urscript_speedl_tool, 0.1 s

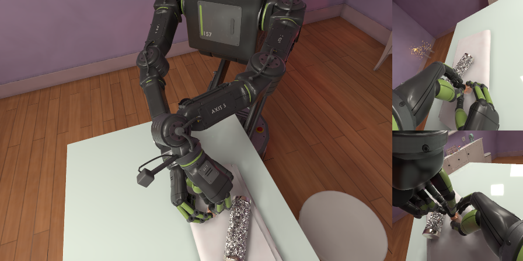R -10 604 231, 77 50 -40, -46 0 -89, 23, tips 15 27 124, 24 64 125, 6 67 125, -10 43 56, -22 42 50. L -5 566 229, 0 100 0, -79 0 61, 9, tips 15 -35 124, 24 -59 125, 6 -59 125, -10 -40 62, -21 -40 55. Camera 655, -6 78 63, 100 7 0

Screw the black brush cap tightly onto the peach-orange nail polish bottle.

speedl(in_tool([0.000, 0.000, 0.000, 0.00, 0.00, 0.00]), a=5) # right
rq_move(233) # right
set_thumb([0.000, 0.000, 0.000]) # right
set_index([0.000, 0.000, 0.000]) # right
set_middle([0.000, 0.000, 0.000]) # right
set_ring([0.000, 0.000, 0.000]) # right
set_little([0.000, 0.000, 0.000]) # right
speedl(in_tool([0.004, 0.002, -0.003, 0.00, 0.00, 0.26]), a=5) # left
rq_move(255) # left
set_thumb([0.000, 0.000, 0.000]) # left
set_index([0.000, 0.000, 0.000]) # left
set_middle([0.000, 0.000, 0.000]) # left
set_ring([0.001, -0.005, -0.018]) # left
set_little([0.000, 0.000, 0.000]) # left
